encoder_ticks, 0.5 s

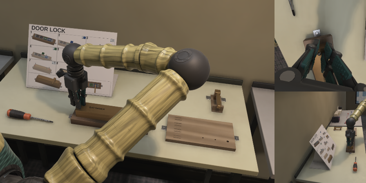R joints 123 36 62 120 -70 -71 4, 610 -64 86, 1 1 -100, 94 -35 0, 16. Torso joints 520. Base. Camera -261 -536 910, 76 19 -62, 28 -96 5
3449,2456,2757,3408,1257,1239,2097,16,520,0,0,2048

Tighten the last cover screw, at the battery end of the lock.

3391,2481,2830,3421,1228,1179,1439,16,520,0,0,2048
